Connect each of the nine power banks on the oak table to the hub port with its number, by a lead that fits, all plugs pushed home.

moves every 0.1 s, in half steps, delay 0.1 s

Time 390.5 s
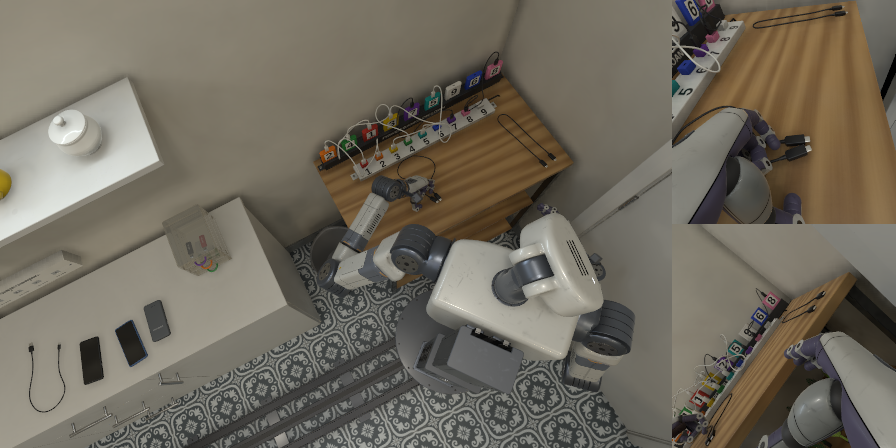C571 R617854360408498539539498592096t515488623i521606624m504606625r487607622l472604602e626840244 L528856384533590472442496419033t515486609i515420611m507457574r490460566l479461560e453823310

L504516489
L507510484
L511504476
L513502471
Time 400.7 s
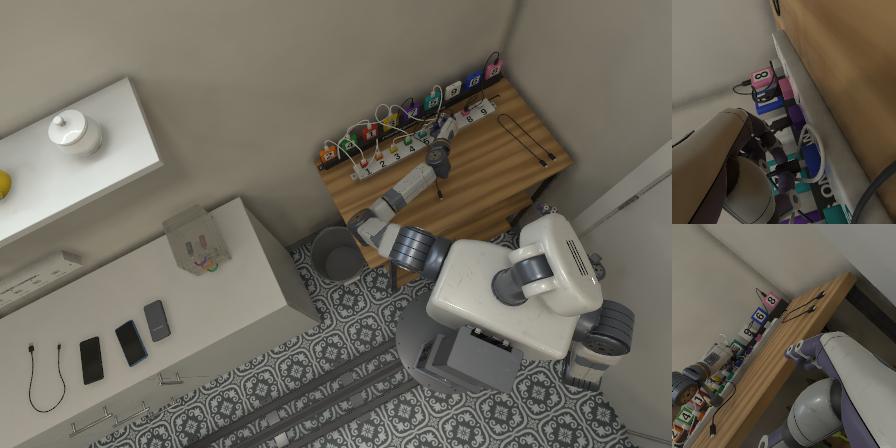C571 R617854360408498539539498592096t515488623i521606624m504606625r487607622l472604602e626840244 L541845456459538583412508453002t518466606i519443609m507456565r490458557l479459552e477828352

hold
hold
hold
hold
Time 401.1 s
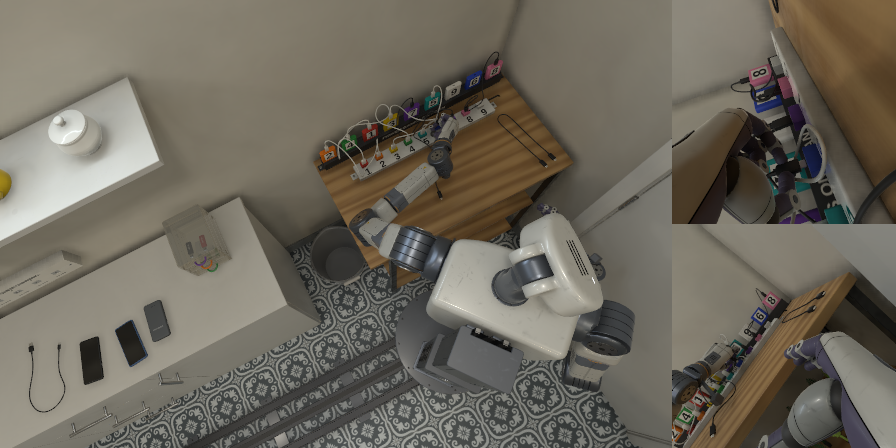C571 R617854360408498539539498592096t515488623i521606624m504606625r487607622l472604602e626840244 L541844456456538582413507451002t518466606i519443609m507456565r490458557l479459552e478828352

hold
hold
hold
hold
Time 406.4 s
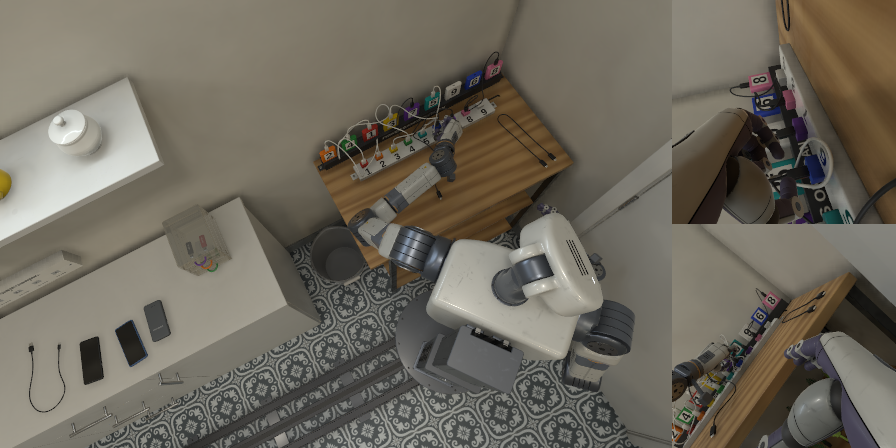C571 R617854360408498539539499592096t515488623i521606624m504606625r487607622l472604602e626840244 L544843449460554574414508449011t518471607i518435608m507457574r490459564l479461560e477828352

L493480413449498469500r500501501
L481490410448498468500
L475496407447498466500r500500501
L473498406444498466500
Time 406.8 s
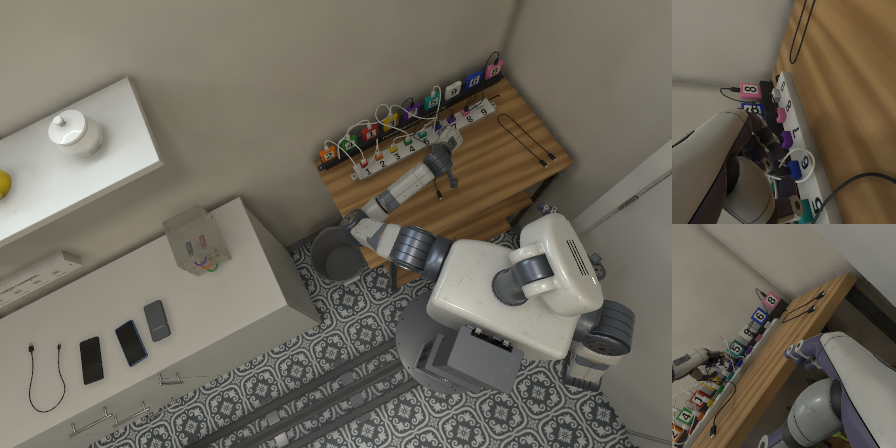C571 R617854360408498539539499592096t515488623i521606624m504606625r487607622l472604602e626840244 L543841433472579555416508446010t517471607i517435608m507457574r490460565l479461560e470825351

L471498408444498466500
L469500409444496466500
L471504410444496466500
L473512416444498466500
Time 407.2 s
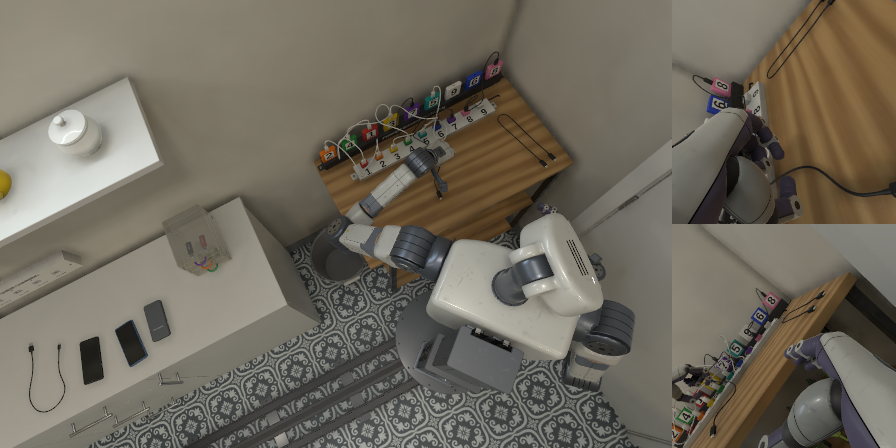C571 R617854360408498539539499592096t515488623i521606624m504606625r487607622l472604602e626840244 L538841411495598517419506442010t517471607i517435608m507457574r490460566l479461560e460821344

L476522427447498466500
L479540445449496469500
L484556461452496470500
L489562480461498475500
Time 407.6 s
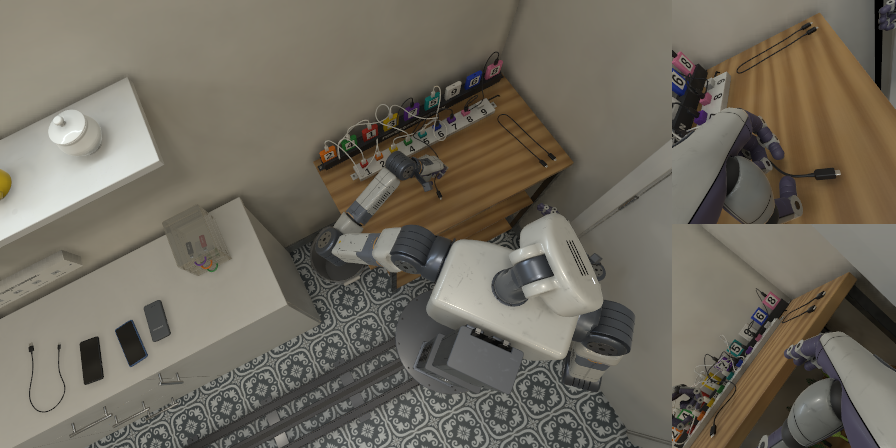C571 R617854360408498539539498592096t515488623i521606624m504606625r487607622l472604602e626840244 L535846396517597481421502439010t517471607i517435608m507457574r490460566l479461560e453819334

L495556494472500482500
L499536498484500490500
hold
hold
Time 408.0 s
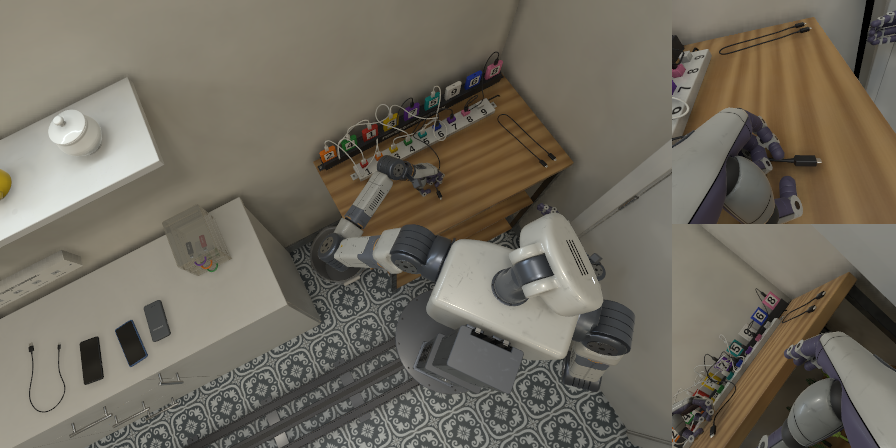C571 R617854360408498539539499592096t515488623i521606624m504606625r487607622l472604602e626840244 L534855394527590465421501439010t517471607i517435608m507457574r490460566l479461560e454821330

hold
L506504498498510504500
L512506496498520507500
L519508495495526509500
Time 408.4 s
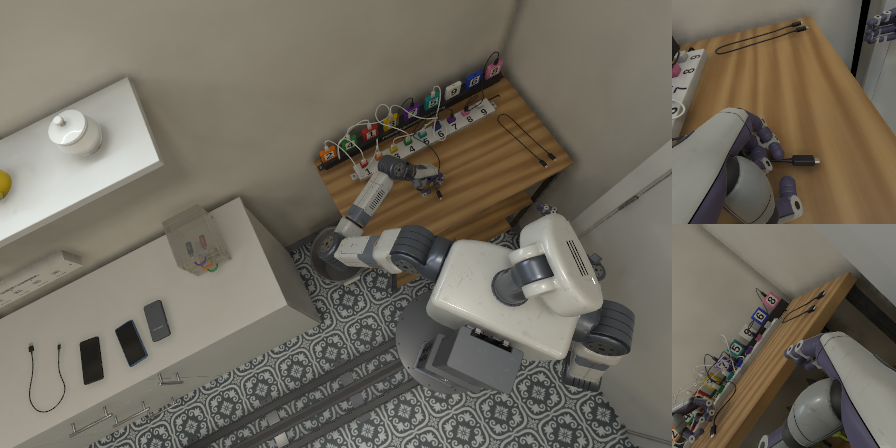C571 R617854360408498539539498592096t515488623i521606624m504606625r487607622l472604602e626840244 L535855393525590464419499442010t517471607i517435608m507457574r490460566l479461560e454821331

L519508492495528509500
L521510491495530509500
L520512489496530508500
L513518494497520505500
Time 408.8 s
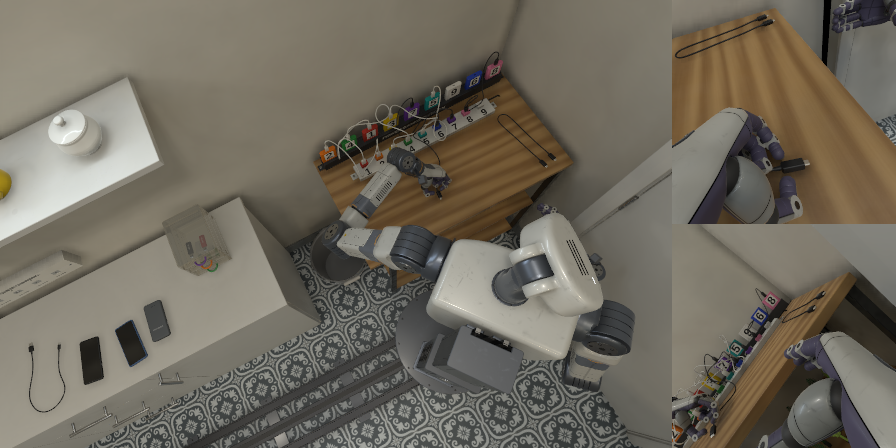C571 R617854360408498539539499592096t515488623i521606624m504606625r487607622l472604602e626840244 L538857391513590458410493456010t517471607i517435608m507457574r490460566l479461560e457821340

L507524496
L502520499
L500510497500500500500
L499506498
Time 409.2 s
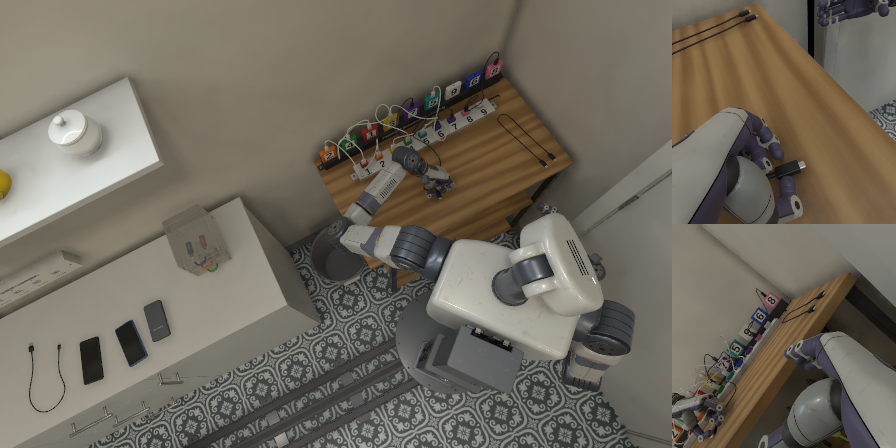C571 R617854360408498539539498592096t515488623i521606624m504606625r487607622l472604602e626840244 L539860391507590456407490465009t517471607i518436607m507457574r490460566l479461560e460822344

hold
hold
Lt500495499i500503501
hold
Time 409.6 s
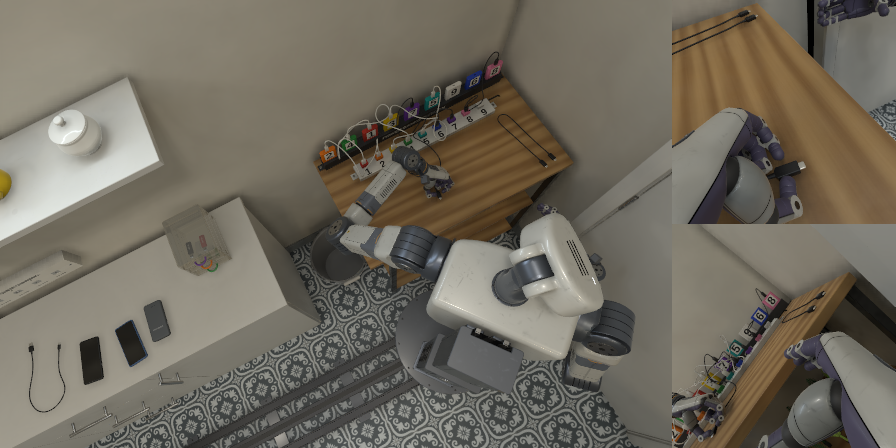C571 R617854360408498539539498592096t515488623i521606624m504606625r487607622l472604602e626840244 L540860391507590456407490465009t517471607i518436607m507457574r490460566l479461560e460822344

Li500504501
Lt500498500i500504501
Li500504501
Lt500501499i500501500
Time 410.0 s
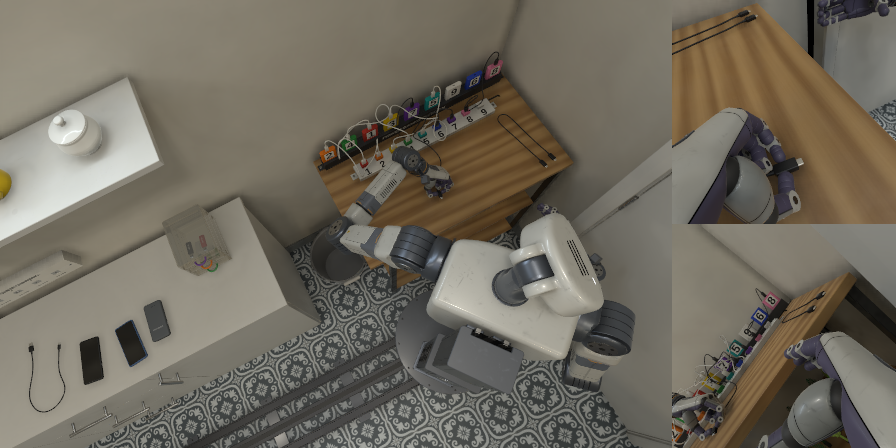C571 R617854360408498539539498592096t515488623i521606624m504606625r487607622l472604602e626840244 L540860391507590456407490465003t517466606i518440607m507457574r490460566l479461560e460822344

Lt501496497i501504498m500500498r500500498l500499498
Lt501491495i501508496m500500497r500500497l501500497
Lt501489495i502510495m500500497
Li502510496m500500497r500500497l501499497
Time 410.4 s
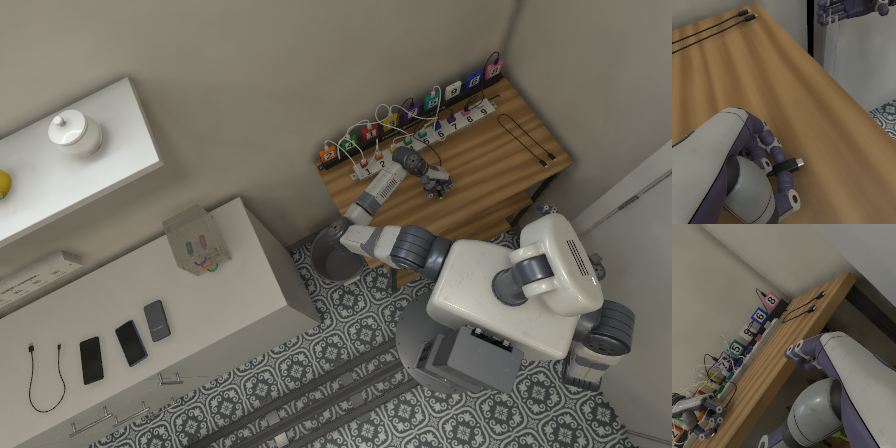C571 R617854360408498539539498592096t515488623i521606624m504606625r487607622l472604602e626840244 L540861391507590456407490465001t518465605i518442606m507457572r490460564l479461558e460822344

L497496500m500500497r500500497l501499497
L499484498t501489495m500500497
L499472498t501491496i501509496m500500497r500500497l500500498
L500468500t500494497i500505497m500500497l500500498
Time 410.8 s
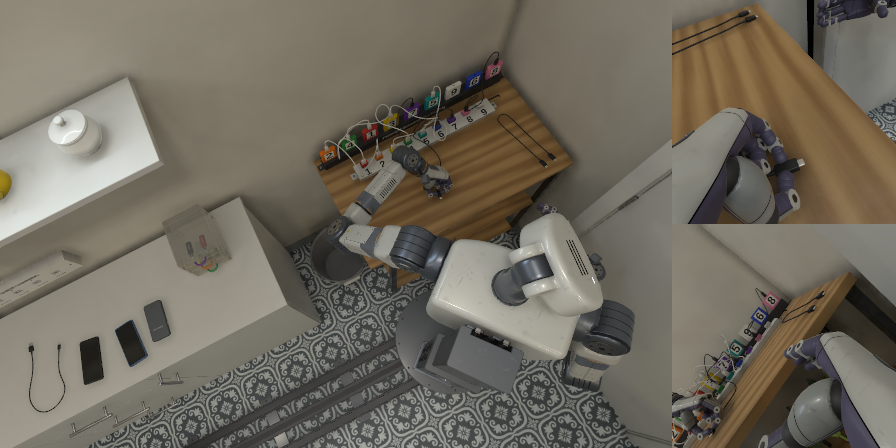C571 R617854360408498539539499592096t515488623i521606624m504606625r487607622l472604602e626840244 L539859390507589456407490465001t518465606i519442607m507457568r490460561l479460555e460821344

L500476500t500496498i500504498m500500497r500499497l500500498
L500488500m500500497l500499498
Lm500499498r500499498
Lm500499498l500499499
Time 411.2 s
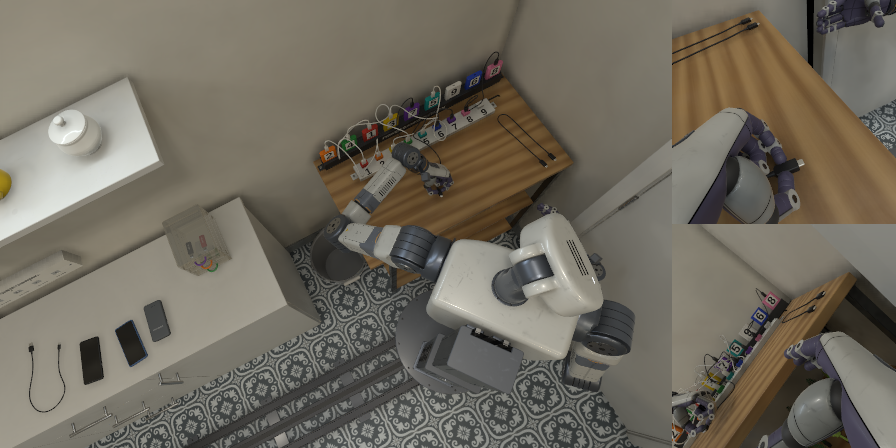C571 R617854360408498539539499592096t515488623i521606624m504606625r487607622l472604602e626840244 L539855390507589456407490465001t518466606i518442607m507457564r490459558l479460552e459820345

hold
L500498503501500502500m500499499r499499499l500499499
L505482516510502502500
L514464533521502506500t500496498r500499499
L524448555532504510500i500503499m500500501r500499500
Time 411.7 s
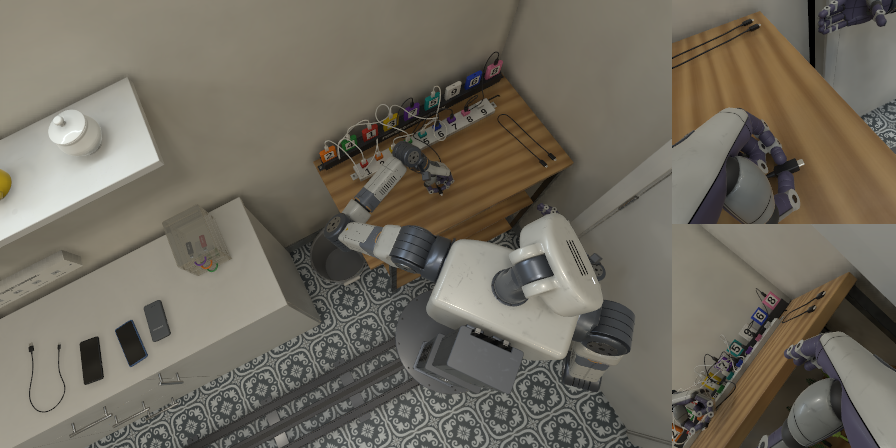C571 R617854360408498539539498592096t515488623i521606624m504606625r487607622l472604602e626840244 L540853392506591460407490465002t518466606i518442607m507455563r490458556l478458551e459820346

L532442574539504512500t500497498l500500501
L540446594543504511500
L546454604543504511500m500500501r500500501e558494568
L549462607543504511500i501504498e566494565
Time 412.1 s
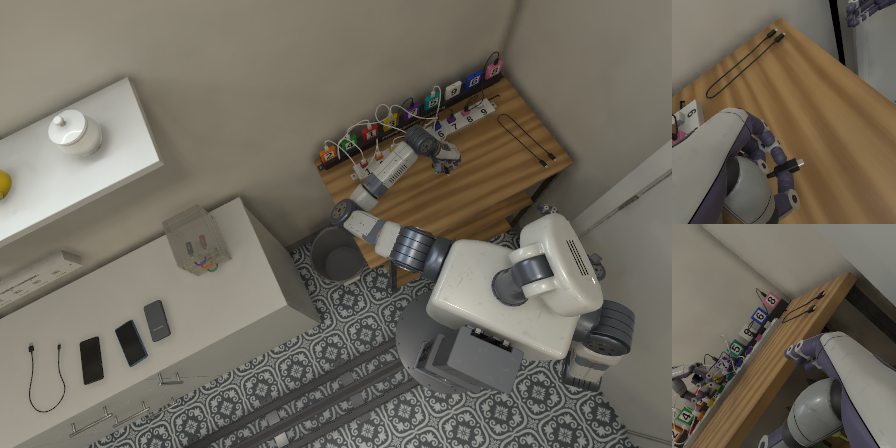C571 R617854360408498539539499592096t515488623i521606624m504606625r487607622l472604602e626840244 L546843409497599484407492465002t518466606i518442608m507455564r490457557l478458552e464817357

L550464609543504511500t501495498r500500499
L550466609544504513500i501505497m500500499l501500499
L550466609544504513500t501494497i501506497
L550466609544504513500t500493497
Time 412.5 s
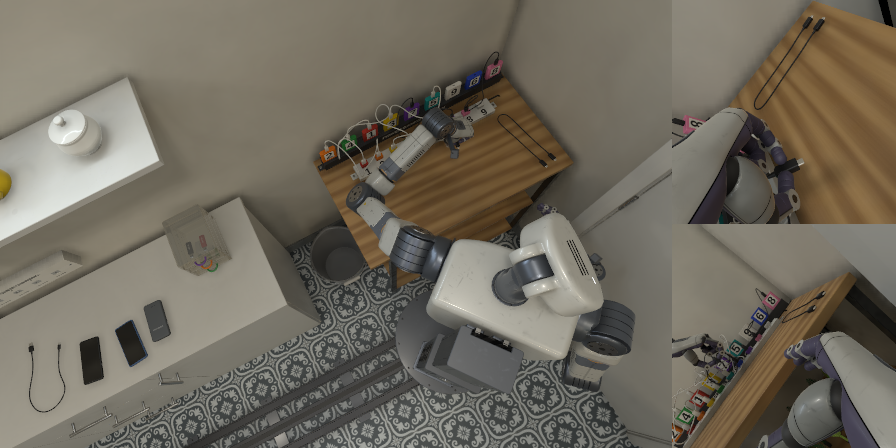C571 R617854360408498539539499592096t515488623i521606624m504606625r487607622l472604602e626840244 L556836431489599513406494466002t518466606i519442607m507455564r490457556l478458551e477815369

L551468610543504511500r500499500
L550468609543504511500t500492496i501507496
L550470609543504511500
L549470610546504512500
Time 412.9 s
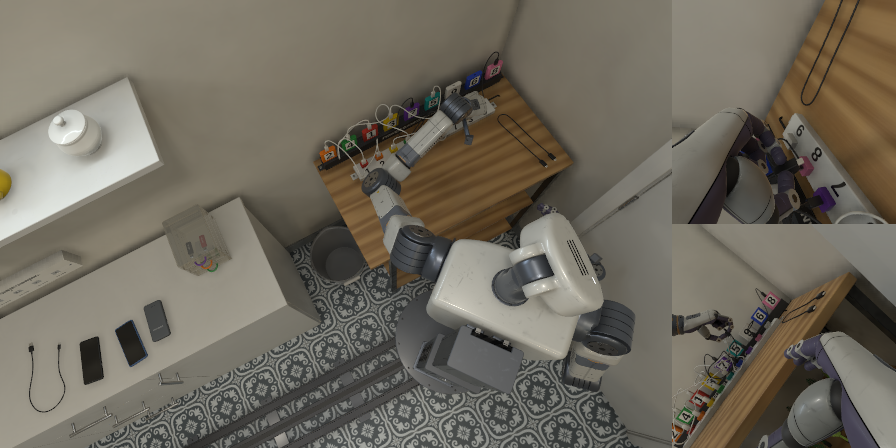C571 R617854360408498539539499592096t515488623i521606624m504606625r487607622l472604602e626840244 L565828454482590540406496467002t518465606i518442608m507455563r490457556l478458551e490811379

L549470610546506512500
L547472609544506513500
L543478610544504513500
L528500607547504513500
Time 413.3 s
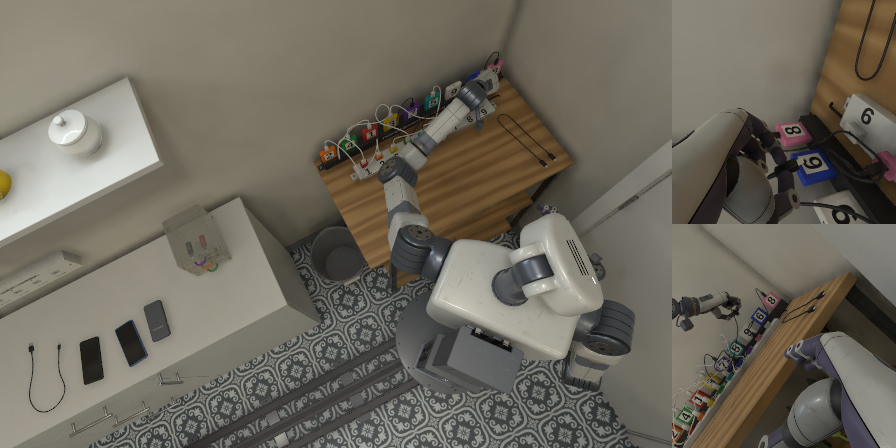C571 R617854360408498539539499592096t515488623i521606624m504606625r487607622l472604602e626840244 L575822476476572565405497469002t518465606i518442607m507455563r490457556l478458551e503805386

L510522598547506513500
L492538576540506511500
L485538551529504507500
L486530524517502505500
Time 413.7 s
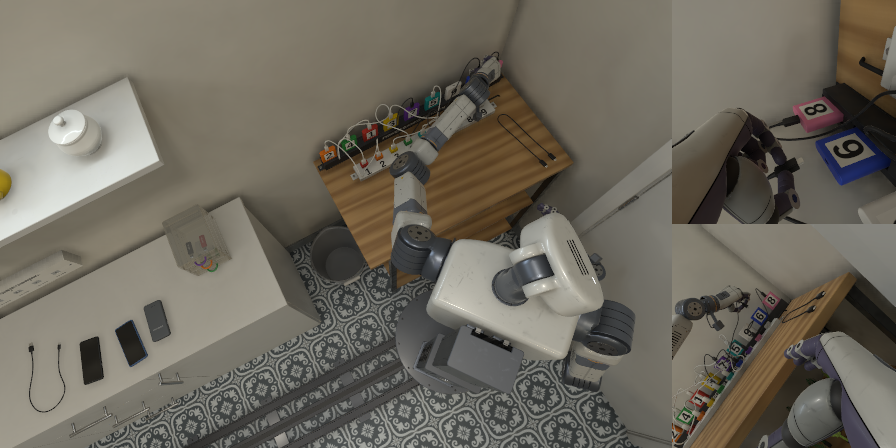C571 R617854360408498539539499592096t515488623i521606624m504606625r487607622l472604602e626840244 L576824495473549583404497471002t518465606i518442607m507455563r490457556l478458551e512803388

Lt500493497i501507497
Lt500496498i501504498
Lt500497499l500500501
Lm500500501r500501501
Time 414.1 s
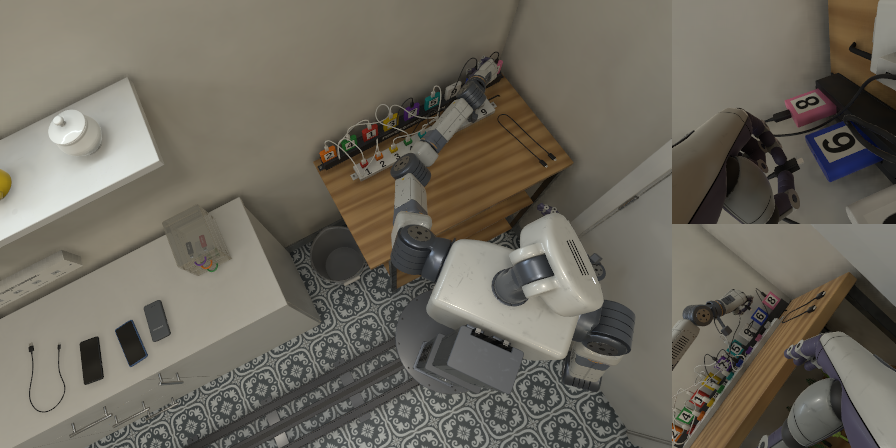C571 R617854360408498539539499592096t515488623i521606624m504606625r487607622l472604602e626840244 L575826497473544586404498471002t518465606i518442608m507455563r490457556l478458551e513804387

Ll500501501
L500502500502502499500m500500502
L500504500504506499500
L499506498507510502500
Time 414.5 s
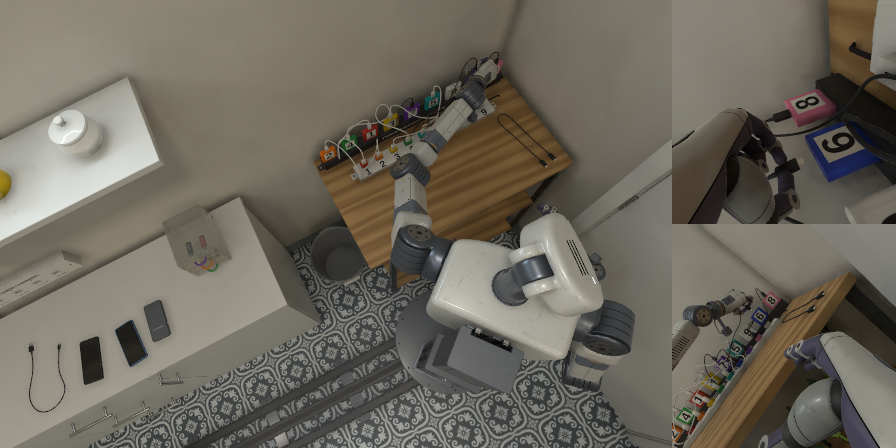C571 R617854360408498539539499592096t515488623i521606624m504606625r487607622l472604602e626840244 L575827497474544586404498472002t518466606i519443608m507455565r490458557l478459552e513804387

L499508498511514504500
L500508500511516504500
L500510500511516504500
L500508500513516503500
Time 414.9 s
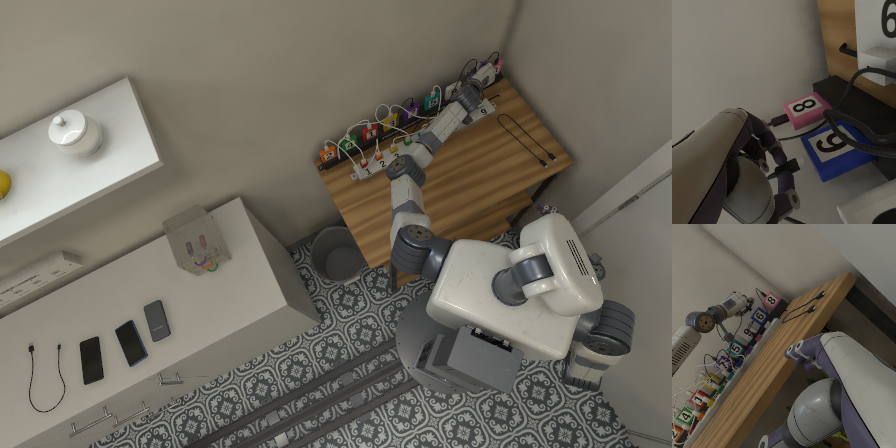C571 R617854360408498539539499592096t515488623i521606624m504606625r487607622l472604602e626840244 L575828497480538590402498479002t518466606i519442608m507455565r490458557l478459552e509805386

L500508497513516503500
L499506498510514502500
L500504500506510501500
hold
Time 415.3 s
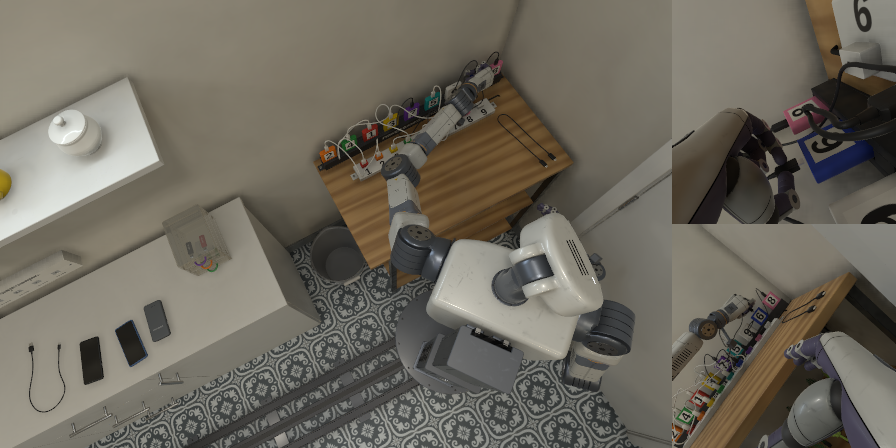C571 R617854360408498539539499592096t515488623i521606624m504606625r487607622l472604602e626840244 L576829497490530595401497490002t518466606i519442608m507455565r490458557l478459552e505804386

hold
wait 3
L499502498
hold
hold
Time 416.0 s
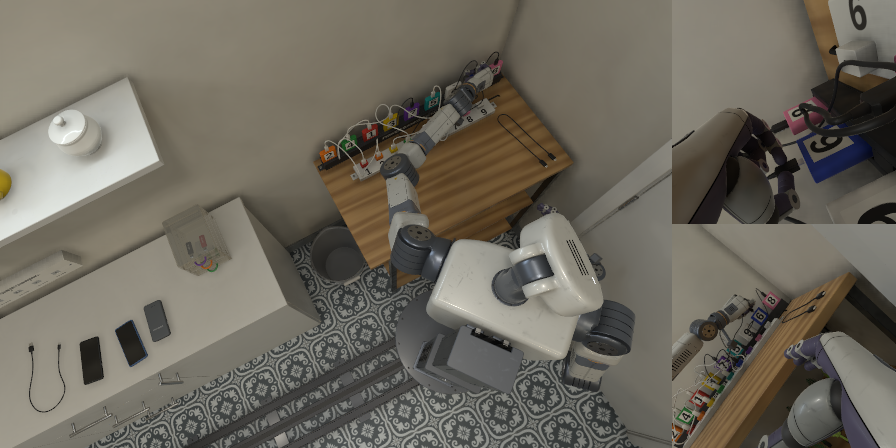C571 R617854360408498539539499592096t515488623i521606624m504606625r487607622l472604602e626840244 L576829497491530595400497491002t518466606i519442608m507455565r490458557l478459552e504804387

hold
L500502500t500495498i501505498
L503506500m500500499
L501508502t500494497m500500498r499499499l500499499
